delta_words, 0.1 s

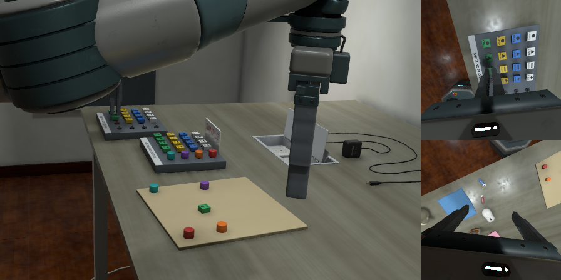R 133 251 672, 0 100 0, 21 0 98, 128. L -292 474 1734, 0 100 0, 95 0 30, 9. Base. Camera 534, 2 31 95, 100 -5 0

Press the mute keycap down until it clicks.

R right 0 L left 1 down 9 open 1 B500500500
